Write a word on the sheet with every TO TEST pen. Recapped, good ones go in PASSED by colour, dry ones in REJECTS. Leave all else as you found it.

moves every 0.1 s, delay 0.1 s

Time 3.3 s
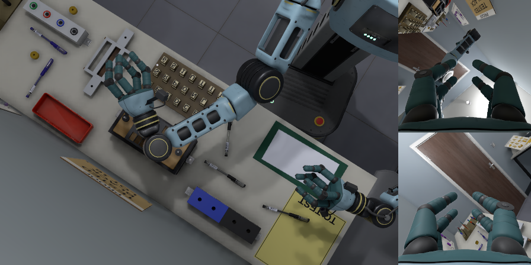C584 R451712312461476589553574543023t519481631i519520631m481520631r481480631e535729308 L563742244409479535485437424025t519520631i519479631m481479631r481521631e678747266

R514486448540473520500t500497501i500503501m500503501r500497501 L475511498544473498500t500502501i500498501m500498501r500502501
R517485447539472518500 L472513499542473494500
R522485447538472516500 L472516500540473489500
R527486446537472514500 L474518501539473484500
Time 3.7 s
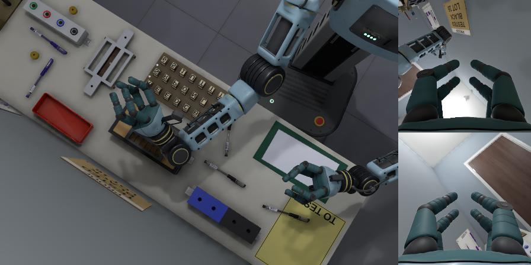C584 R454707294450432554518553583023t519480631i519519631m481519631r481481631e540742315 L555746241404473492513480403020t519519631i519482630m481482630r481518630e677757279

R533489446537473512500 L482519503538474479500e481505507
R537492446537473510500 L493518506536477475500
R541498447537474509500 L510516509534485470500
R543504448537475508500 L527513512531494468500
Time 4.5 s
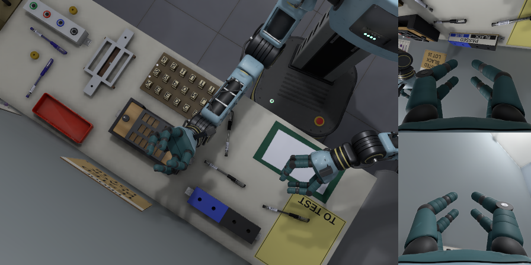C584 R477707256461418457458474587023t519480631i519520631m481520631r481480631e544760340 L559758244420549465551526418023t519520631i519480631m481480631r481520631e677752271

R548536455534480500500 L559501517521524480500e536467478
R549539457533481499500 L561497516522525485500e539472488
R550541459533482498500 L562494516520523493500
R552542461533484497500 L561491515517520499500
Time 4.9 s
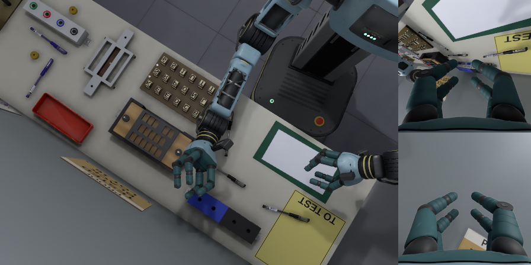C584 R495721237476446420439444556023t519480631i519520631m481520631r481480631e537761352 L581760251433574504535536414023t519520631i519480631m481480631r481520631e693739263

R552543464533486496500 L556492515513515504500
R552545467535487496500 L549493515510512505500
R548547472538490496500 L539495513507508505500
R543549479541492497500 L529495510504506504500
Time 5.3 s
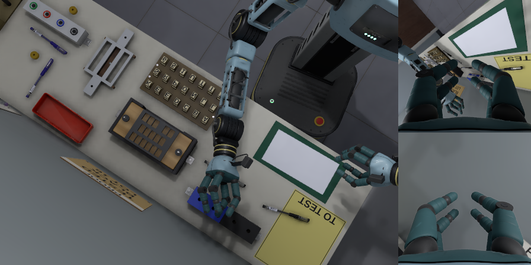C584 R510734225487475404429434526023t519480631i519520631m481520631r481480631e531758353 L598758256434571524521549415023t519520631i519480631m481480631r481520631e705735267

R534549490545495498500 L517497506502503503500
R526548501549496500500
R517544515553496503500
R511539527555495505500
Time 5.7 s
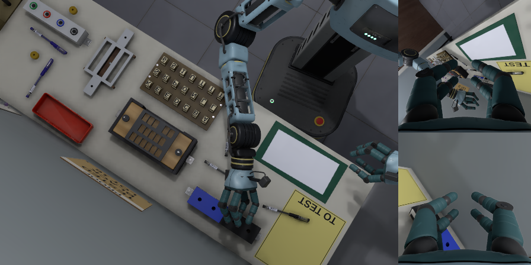C584 R522752219493523403426434489023t519480631i519520631m481520631r481480631e521750348 L605757259432567530514552416023t519520631i519480631m481480631r481520631e713731270

R506534536555492506500
R503531539554489506500
R500528538552487505500
R497527534549486504500
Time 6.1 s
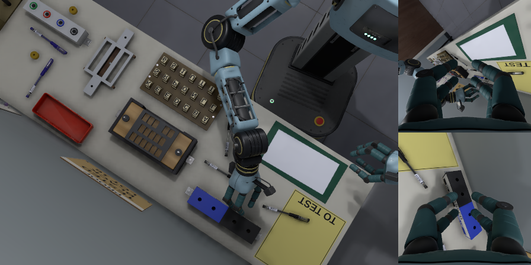C584 R525768231497579439432454443023t519480631i519520631m481520631r481480631e513737337 L605757259432567530514552416023t519520631i519480631m481480631r481520631e713731271

R496526528544487503500
R495526522539489502500
R496525516531491501500
R498524513523493501500
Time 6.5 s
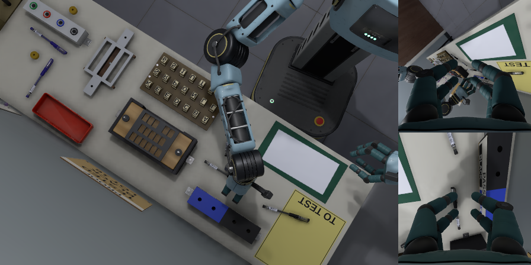C584 R524777240500598479441483421023t519480631i519520631m481520631r481480631e515733327 L605757258432567530514552416023t519520631i519480631m481480631r481520631e713731271

R499522509514496501500
R499519505
R499513502
R500506501
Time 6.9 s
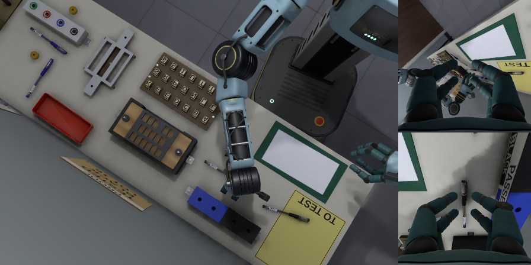C584 R524785243500600500446500416023t519480631i519520631m481520631r481480631e520731320 L606757258432567530514553416023t519520631i519480631m481480631r481520631e713731271

hold
hold
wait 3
R500499502 L501499502
hold
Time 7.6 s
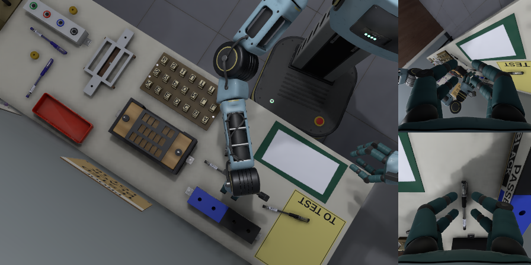C584 R524787243500600500446500416023t519480631i519520631m481520631r481480631e520732320 L606757258432567530514553416023t519520631i519480631m481480631r481520631e713731271

hold
hold
hold
R500505501500499500500
R501510501
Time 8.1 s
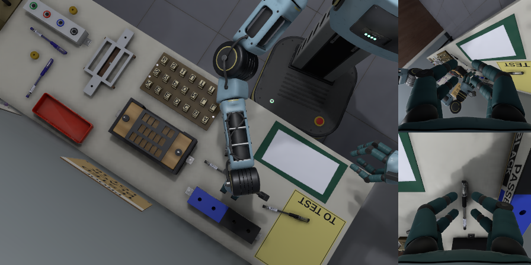C584 R524787243500600500446500416023t519480631i519520631m481520631r481480631e520732320 L606757259432567530514553416023t519520631i519480631m481480631r481520631e713731271

R501514501
R501515501
R500514501
R500513502
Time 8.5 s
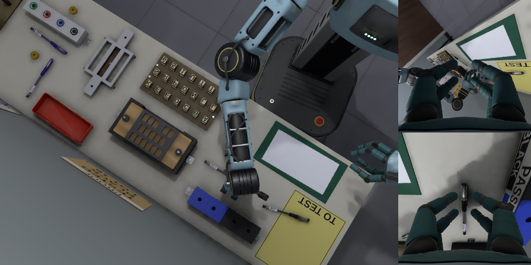C584 R524792243500600500447500415023t519480631i519520631m481520631r481480631e522733320 L606757259432567530514553416023t519520631i519480631m481480631r481520631e713731271

R500509502
hold
hold
Rt500505500i500495500m500495500r500505500
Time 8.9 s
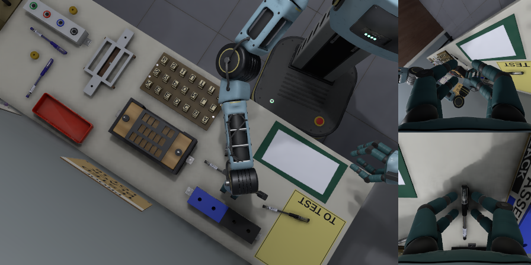C584 R524794243500600500447500415023t519480631i519520631m481520631r481480631e522734320 L606757259432567530514553416023t519520631i519480631m481480631r481520631e713731271

hold
Rt500505500i500495500m500495500r500505500
Rt500505500i500495500m500495500r500505500
Rt500505500i500495500m500495500r500505500
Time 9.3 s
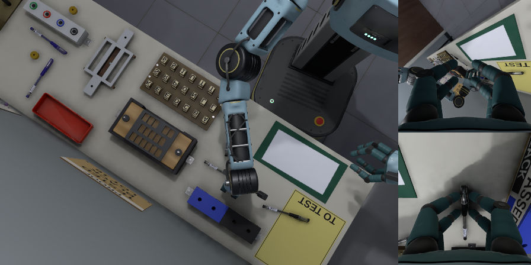C584 R524794243500600500447500415013t519485631i519515631m481515631r481485631e522734320 L606757259432567530514553416023t519520631i519480631m481480631r481520631e713731271

Rt500505500i500495500m500495500r500505500
Rt500500499i500500499m500495500r500505500
Rt500503499i500496498m500498499r500502499
Rt500506498i500490497m500493497r500507497
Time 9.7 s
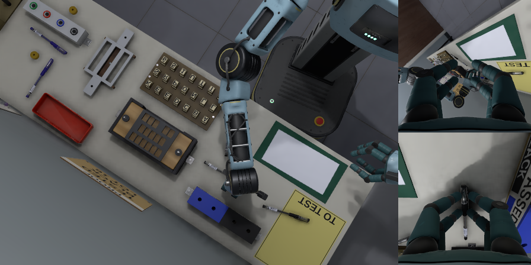C584 R524794243500600500447500415011t519487631i519514632m481511632r481488632e522734320 L606757259432567530514553416023t519520631i519480631m481480631r481520631e713731271

Ri500490497
Rm500493497r500507497
hold
hold
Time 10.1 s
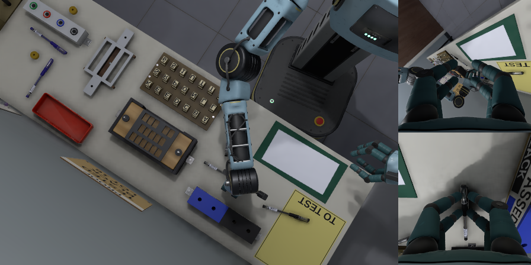C584 R524794243500600500447500415008t519488631i519513631m481511631r481489631e522734320 L606757259432567530514553416023t519520631i519480631m481480631r481520631e713731271

R500495501
R500489501
R500479501
R501471501500500499500e492489499
R506466503498504495500
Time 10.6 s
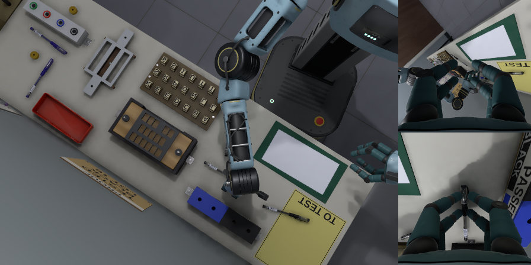C584 R524790243500600500447500415008t519488631i519513631m481511631r481489631e521733320 L606757259432567530514553416023t519520631i519480631m481480631r481520631e713731271

R513466505496509489500
R523471509494515481500
R530477512492520474500
R534481514493523469500
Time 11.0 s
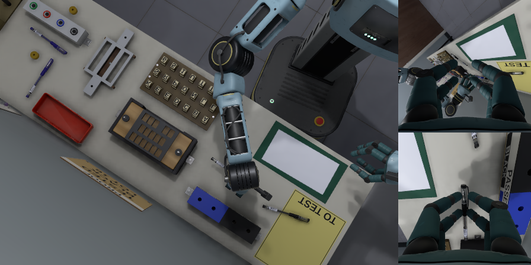C584 R529780245513599494438503422008t519488631i519513631m481511631r481489631e518732323 L606757259432567530514553416023t519520631i519480631m481480631r481520631e713731271

R536483514494524466500
R537483513496524465500
R537484513498523464500 L499500502501500501500
R538484513500522463500 L497502503504498503500
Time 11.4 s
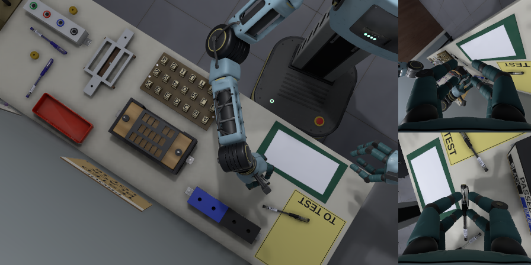C584 R542774248544587479424524440008t519488631i519513631m481511631r481489631e516739334 L606757259432567530514553416023t519520631i519480631m481480631r481520631e713731271

R538484514501520462500 L494504504509495507500
R538485514503519461500 L489508507518492513500
R538485513505517460500 L484512510526489519500
R538485513506515460500 L480515512532488522500
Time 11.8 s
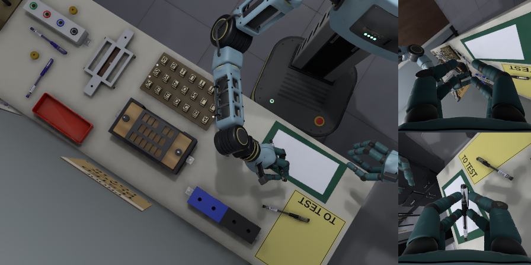C584 R555768252570563466429556457008t519488631i519513631m481511631r481489631e519748344 L603758260425556535513565425023t519520631i519480631m481480631r481520631e713733273

R539485512507512459500 L479516512535489523500
R538486512508510460500 L478515512533491522500
R536487512508508462500 L478513512529494519500
R529490510507505469500 L478510512521496513500
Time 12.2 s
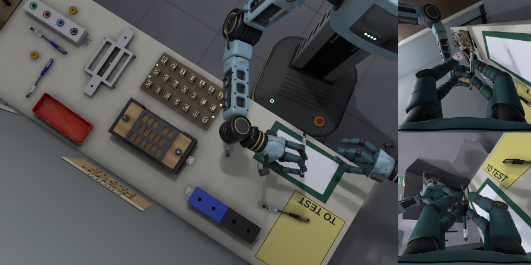C584 R568762255586530459457585471008t519488631i519513631m481511631r481489631e528756352 L595762264411520540501590456023t519520631i519480631m481480631r481520631e710745282

R521492507505503476500 L478506512513498508500
R513495504 L478503511
L479502510
R502499502500500497500 L485501507
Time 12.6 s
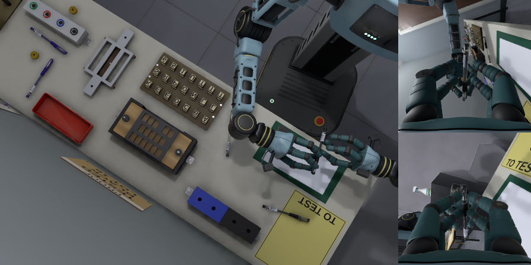C584 R575759257590509457479595477008t519488631i519513631m481511631r481489631e536761357 L588764268409505540493595471023t519520631i519480631m481480631r481520631e703753288

L491500504500500500500
L497499502
hold
hold
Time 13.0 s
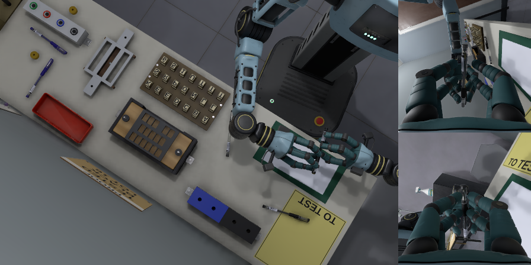C584 R576759257590508457480595477008t519488631i519513631m481511631r481489631e537762357 L585764269409505540493595471023t519520631i519480631m481480631r481520631e700755288

hold
L501500501499499501500t500498499i500503499m500503499r500497499
L501499501498499501500t500495499i500508498m500508498r500492498
L501499501498499501500t500495500i500504500m500504500r500496500
Li500503501m500503501r500497501
Lt500497501i500502501m500502501r500498501
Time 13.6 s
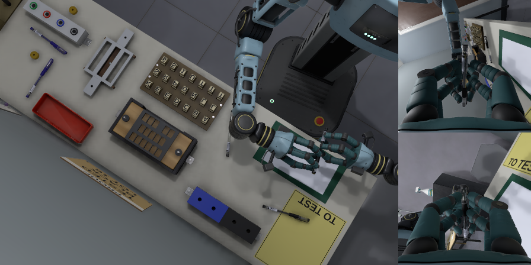C584 R576759257590508457480595477008t519488631i519513631m481511631r481489631e537762357 L585764269408505539492595469014t519515631i519485630m481485630r481515630e700755288

Lt500496501i500503501m500503501r500497501
Lt500495500i500504500m500504500r500496500
Lt500494500i500505500m500505500r500495500
Lt500499500i500505500m500505500r500495500
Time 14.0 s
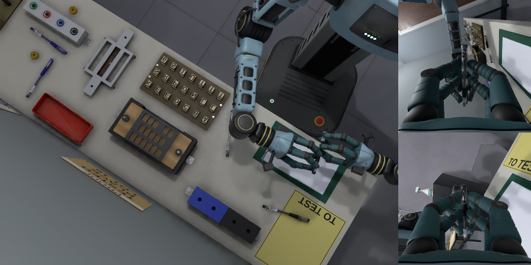C584 R576759257590508457480595477008t519488631i519513631m481511631r481489631e537762357 L585764269408505539492595469008t519512632i519487631m481487631r481513631e700755288

Lt500498499i500502499m500502499r500499499
Lt500495497i500506497m500506497r500495497
Lt500491496i500511495m500511495r500490495
Lt500490496i500514494m500513494r500487494
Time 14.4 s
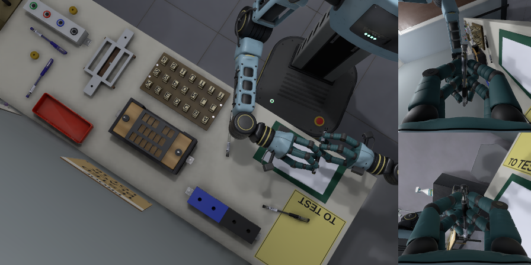C584 R575759257590508457480595477008t519489631i519513632m481511631r481489631e537762357 L585764269408505539492595469006t519511631i519488631m481488631r481512631e700755288

Li500513494
Lr500488495
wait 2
Rt500503499i500496498m500497499r500503499
Rt500501500i500501500m500500499r500499500
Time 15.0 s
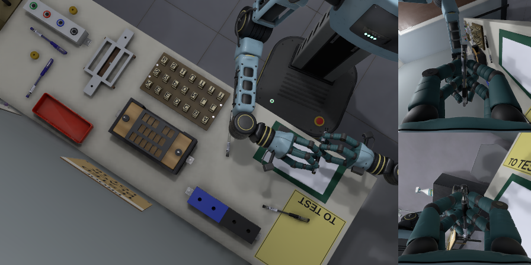C584 R576759257590508457481595477008t519489631i519513632m481511631r481489631e537762357 L585764269408505539492595469005t519510631i519489631m481489631r481510630e700755288

Rt500498500i500502500m500502500r500498500
Rt500495500i500504500m500504500r500496500
Rm500504500r500496500
Rt500496500i500502500
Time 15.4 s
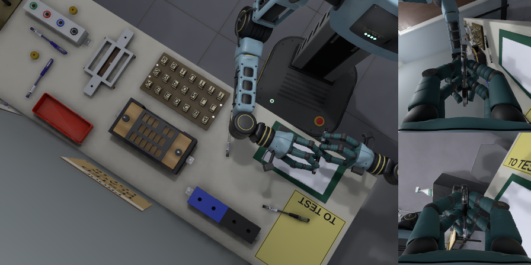C584 R576759257590508457480595477013t519487632i519516632m481513631r481487631e537762357 L585764269408505539492595469005t519510631i519489631m481489631r481510630e700755288

hold
Ri500499499m500501500r500499500
R500499501501501502500t500497499i500503499m500504500r500496500 L500500501499500499500
R498498501503501504500m500504500 L499501500496501498500e501495492
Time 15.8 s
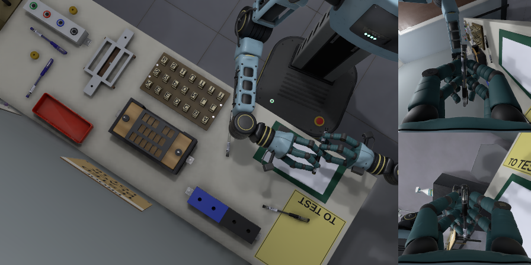C584 R576759257590508457480595477018t519483632i519517631m481516631r481484631e537762357 L585764269408505539492595469005t519510631i519489631m481489631r481510630e700755288

R495497502506503507500i500503500 L498502499492503495500
R492495502511504511500t500499500i500501500r500498500 L496503497486505491500
R489494502515506516500 L493503495481507487500
R486492502519507520500 L492502494476508484500
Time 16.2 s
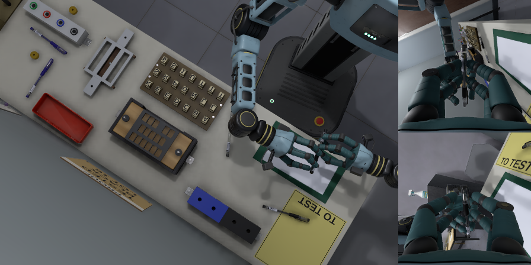C584 R574759258587520455471595486024t519480631i519520631m481520631r481480631e534760358 L584765269410515541497591459005t519510631i519489631m481489631r481510630e700753284

R484491502521509523500 L491502492473509482500
R484491502522509524500 L491500491471510481500
R484492502521509523500 L491499489472509482500
R485493501519509522500 L492498489474508483500
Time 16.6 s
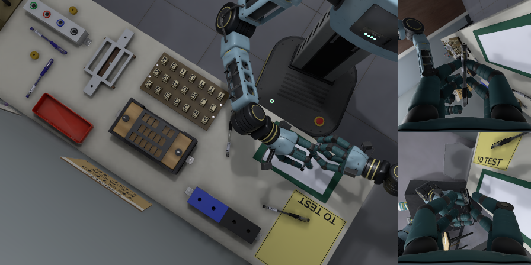C584 R568757258572555457445582515024t519480631i519520631m481520631r481480631e521752354 L581767265422548540508571430005t519510631i519489631m481489631r481510630e695745270

R488495501516508518500 L493497491479506486500
R492496501512506513500 L495497494484505489500
R495497501508503508500 L497498497490503493500
hold
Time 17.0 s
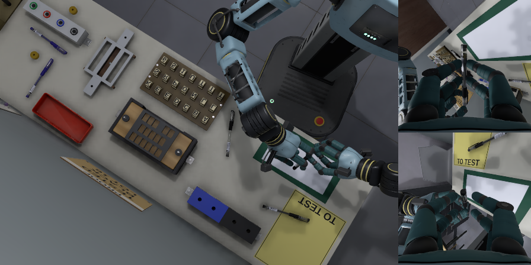C584 R564756258558572462434569531024t519480631i519520631m481520631r481480631e517747348 L579767262432566533512554417005t519510631i519489631m481489631r481510630e689741264

hold
R500499501500500501500
hold
hold
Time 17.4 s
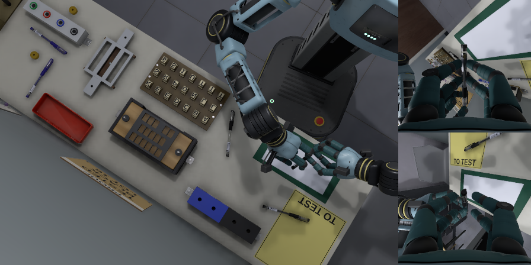C584 R564756258556574463433567533024t519480631i519520631m481520631r481480631e516746347 L579767262433567532512553416005t519510631i519489631m481489631r481510630e689741263

R502500501 Lt500490496i500517492m500516493r500486494
R503500500t500504500i500495500m500495500r500505500 Lt500484492i500525486m500524487r500478488
R504500500 Lt500482491i500528484m500527484r500475486
Rt500504500r500505500
Rt500504500i500495500m500495500r500505500 Lr500475486
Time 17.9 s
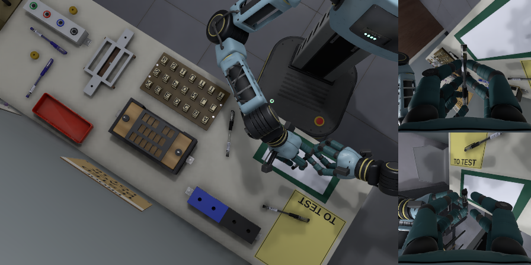C584 R564756258556574463433567532018t519483631i519517631m481517631r481483631e517746347 L579767262433567532512553416004t519509631i519489631m481490631r481510630e689741263

Rt500504500i500495500m500495500r500505500
Rt500504500i500495500m500495500r500505500
Rt500504500i500495500m500495500r500505500
Rt500504500i500501500m500495500r500505500
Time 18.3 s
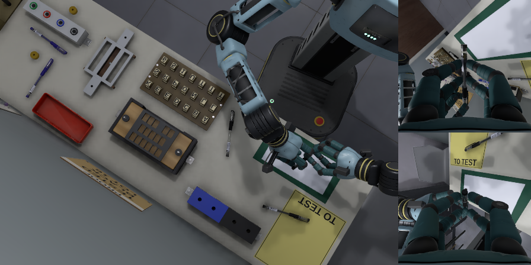C584 R564756258556574463433567532009t519488631i519512631m481511631r481489631e517746346 L579767262433567532512553416003t519509631i519489631m481490630r481510630e689741263

Rt500499500i500501500m500495500r500505500
Rt500499500m500495500r500505500
Rt500506497i500487495m500491496r500509495
Rt500515493i500477489m500482489r500519489
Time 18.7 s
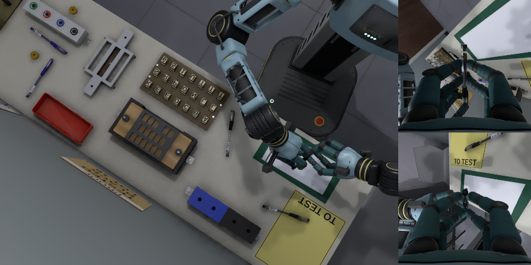C584 R564756258556574463433567532009t519488631i519513632m481507631r481493632e517746346 L579767262433567532512553416003t519509631i519489631m481490630r481510630e689741263

Rt500520490i500470483m500474482r500526482
Rm500476484r500525484
Rt500517491
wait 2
R496497499t500524486i500462473m500467474r500534474
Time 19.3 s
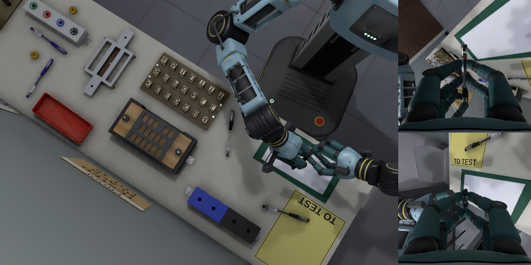C584 R564756258556574463433567532004t519491630i519511631m481505630r481495630e517746346 L579767262433567532512553416003t519509631i519489631m481490630r481510630e689741263

R492494497t500527483i500459468m500464469r500536469
R488491494r500537468
R486489492m500464469
R486489492i500459467
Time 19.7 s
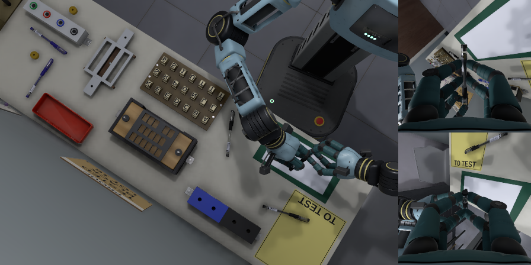C584 R562754257556574463433567532003t518491630i519510631m481504630r481495630e516746345 L579767262433567532512553416003t519509631i519489631m481490630r481510630e689741263

R487489492
R488490493
R489491493
R492493496
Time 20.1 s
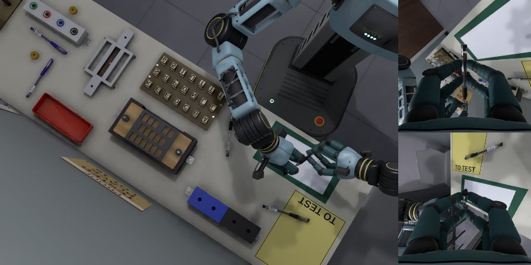C584 R557751254556574463433567532003t518491630i519510631m481504630r481495630e515743343 L579767262433567532512553416003t519509631i519489631m481490630r481510630e689741263

hold
hold
hold
hold
R494500504t500525485i500461470m500465472r500535471 L504502503502498499500t500478488i500533478m500532479r500469481
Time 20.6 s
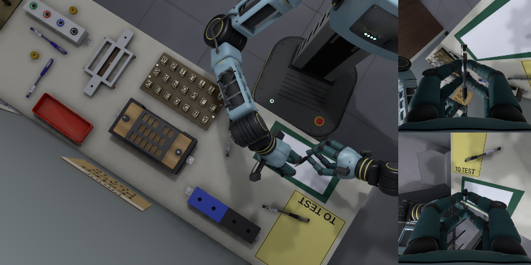C584 R556750253556574463433567532003t518491630i519510631m481504630r481495630e515742342 L579767262433567532512553416003t519509631i519489631m481490630r481510630e689741263

R487500506t500524486i500462471m500467473r500534473 L507505503505494497500t500477487i500534476m500533477r500468479
R482500509i500462472m500467474r500533474 L506506498514483493500i500535476
R482500509t500523487i500463473m500468475r500533475 L502506492523471488500
R487499507i500463474m500468476r500532475 L498505486530461485500
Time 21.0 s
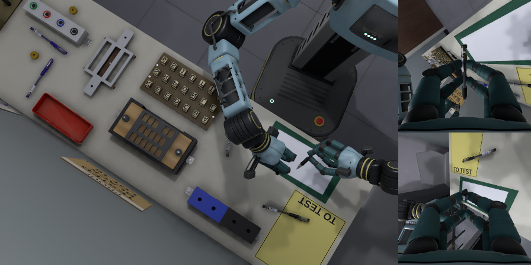C584 R551750255556574463433567532003t518491630i519510631m481505630r481495630e514742344 L580768262433567531524559423003t519509630i519490631m481490630r481510630e690741264

Ri500464474m500469476 L496504483534456484500
L495504481536454485500
Rt500522488i500464475m500469477r500531477 L495504481537452486500
L496504481538452487500
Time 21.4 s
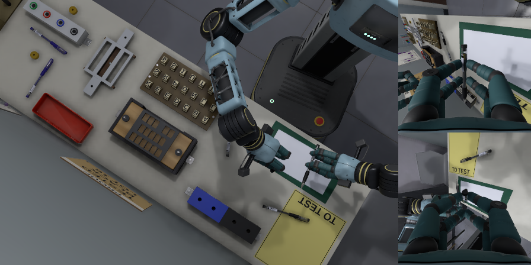C584 R549750256556574463433567532003t518491630i519510631m481505630r481495630e513742345 L579770256432569524564572472003t519509630i519490631m481490630r481510630e689743265

L495504482538451487500
L495504482538451489500
L495504482537451490500
L496504481537451491500
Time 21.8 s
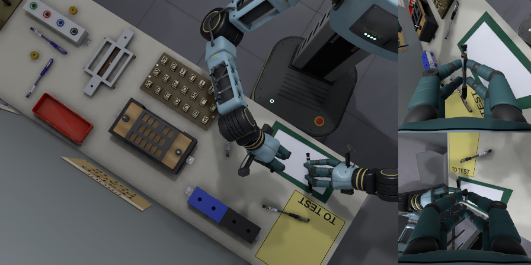C584 R549750256556574463433567532003t518491630i519510631m481505630r481495630e513742345 L577772250432571517571558540003t519509630i519490631m481490630r481510630e686745266

L495503482537451492500
L496504482537451494500
L496504483535453495500
L497507486528461497500
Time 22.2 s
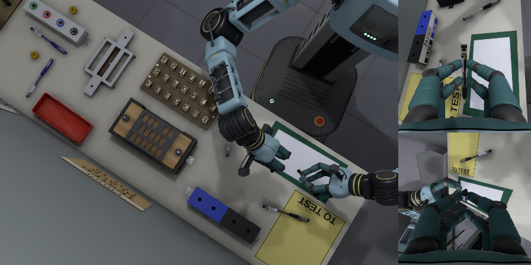C584 R549750256556574463433567532003t518491630i519510631m481505630r481495630e513742345 L575773243432573509537524590003t519509630i519490631m481490630r481510630e682748268

L498510490520472498500
L499515495512483499500
L500516497506491500500
L500512500
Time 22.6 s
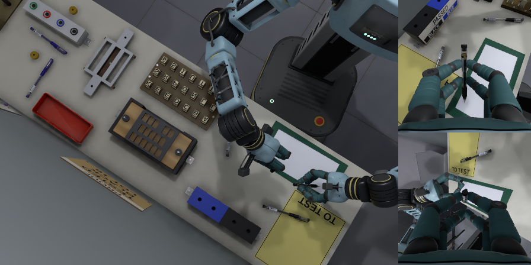C584 R549750256556574463433567532003t518491630i519510631m481505630r481495630e513742345 L574777240432573504507501600003t519509630i519490631m481490630r481510630e679751271

hold
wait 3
L501500500
L501501500
L501502501
